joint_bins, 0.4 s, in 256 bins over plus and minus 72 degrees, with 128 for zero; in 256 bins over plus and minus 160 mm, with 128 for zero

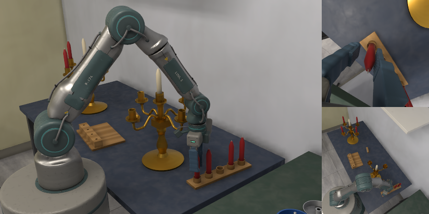R joints 22 33 114 0 32 37, 488 -189 83, 0 0 -100, 86 50 0, 36. Torso joints 125. Base. Camera -385 -1073 841, 58 72 -39, 77 -64 -5

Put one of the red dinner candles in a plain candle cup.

128 128 128 128 128 128 101 128 128 128 128
